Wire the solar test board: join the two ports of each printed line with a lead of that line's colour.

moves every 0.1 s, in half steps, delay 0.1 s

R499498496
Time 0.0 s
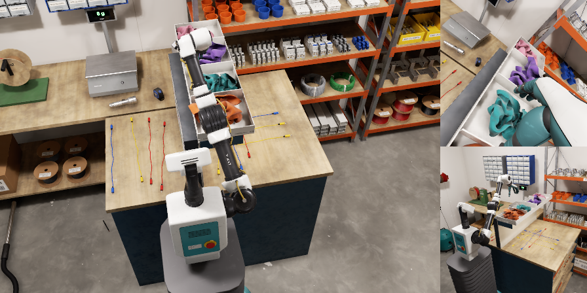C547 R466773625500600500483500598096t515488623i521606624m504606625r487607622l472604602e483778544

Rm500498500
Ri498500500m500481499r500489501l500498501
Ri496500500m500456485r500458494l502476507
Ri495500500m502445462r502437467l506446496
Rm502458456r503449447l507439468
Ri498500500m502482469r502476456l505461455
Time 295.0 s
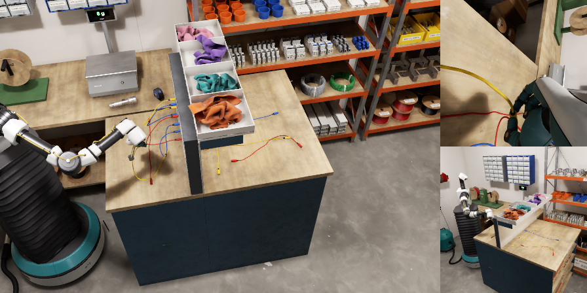C547 R389891621542582539413523544001t517534606i518558609m507544565r490541558l479540553e323847555

R559384504470536447500t503521487i505479485l500501499
R541374506484540444500t503523485i504477483m500501499r499501499
R526366508494540443500t504525483i505476480r499502499
R506360506502540442500t504525482
R491358505512538445500r500501500
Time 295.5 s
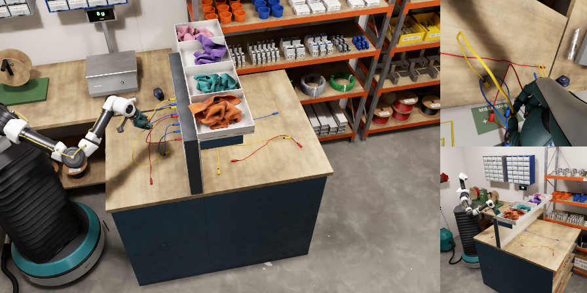C547 R405860621582558501452567557002t517535606i519558609m507545562r490542556l478542551e325847563

R475360501519536446500
R461364499523532447500
R449372495530530447500
R440376494534528447500
R437390495536524453500e499450449
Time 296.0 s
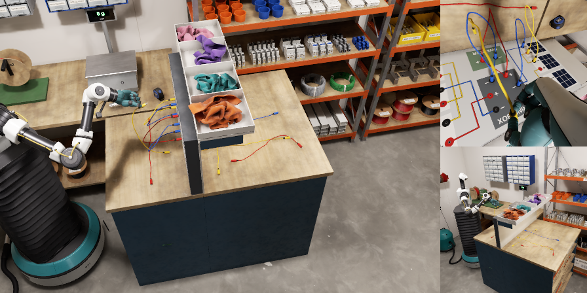C547 R399823619596516478506564576001t517535606i519558609m507545562r490543556l478542551e325843556

R440410498536518459500e496472472
R449432501532514465500e499506496
R462450501526510471500e496556536
R475466503520508478500e494572553
R483480506515506484500e491564552
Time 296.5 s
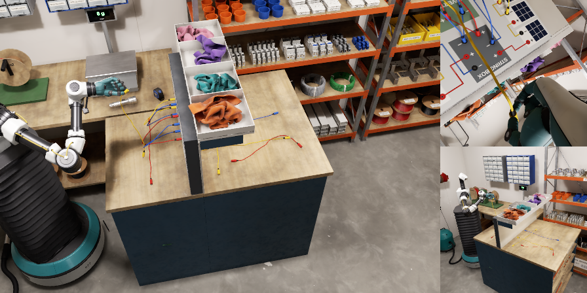C547 R385800617593491465536532588001t517535606i519558609m507545562r490543556l478542551e324841553

R488488507510504488500
R490492508507502491500
R495496508506502494500
R499504515506502498500
R506522534501500502500
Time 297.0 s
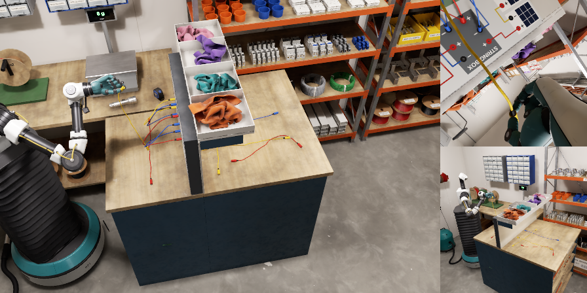C547 R382798617591486461542518589001t517535606i519558609m507545562r490543556l478542551e322854563

R513540555500496506500
R519554570500494511500
R522562573498492513500t504523484i505476480
R525568580498490518500t503519488i504480484m500501499r500501499l500501499
R530574587499486522500t503515491i504483488m500501498r500501498
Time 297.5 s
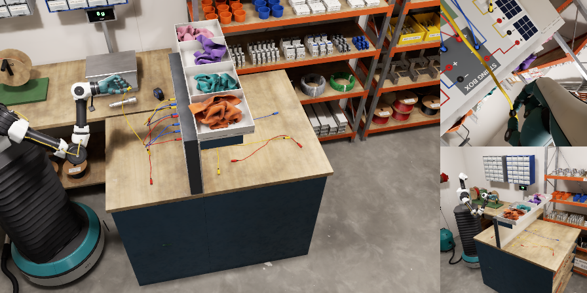C547 R386810631593493464537521591001t517535606i519558609m507545562r490543556l478542551e313870591

R537574595504480528500t502511494i502487491
R543576599509476537500t502514492i503484489m500499500r499500500
R551572600518470543500t502517490i504482487r500500501
R560570600525464544500t503519489i503480485m500500502
R564570594533464543500t504522487i504478483m500500501l500499501
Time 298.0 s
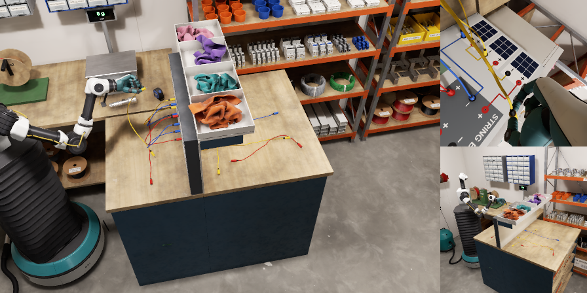C547 R398831657596521482513523596002t517534606i520557609m507545561r490544555l478543550e309869608

R563576590541466543500t504524484i506477481
R554584585547470542500t504526482i506476479
R544586575551474541500l501500500
R531580561555480540500
R522566543556486537500
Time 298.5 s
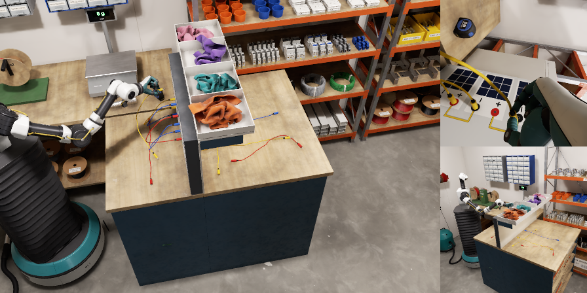C547 R412854682581555522483486598002t518534607i519557609m507545562r490544556l478542551e317860610

R518536521547494530500
R518510508533498520500
R511496500517500511500
Rt503522486i505479483
Rt502518489i504482487m500501499r500500499l500501499
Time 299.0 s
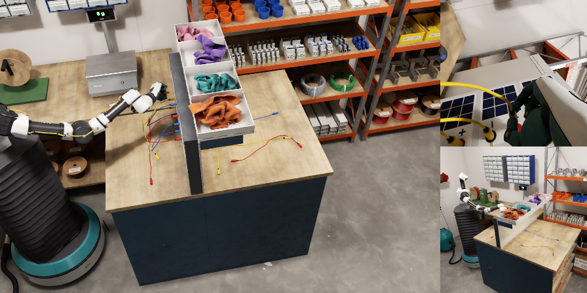C547 R417865690565560546485450586002t518534607i519557609m507545562r490544556l478542551e321854609

Rt501514492i503486490m500501498
Rt501512493i503487491m500500499
Rm500500501
R495494498
Rm500500501r500500501l501499501
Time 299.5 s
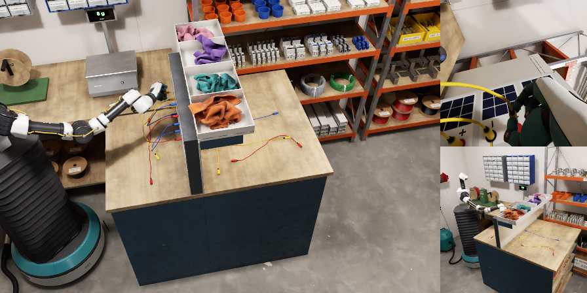C547 R417865690565560546485450585002t517534607i518557608m507546561r490544555l478543550e321854609

hold
hold
R502494499501498497500
R508494499501498496500
R515494501
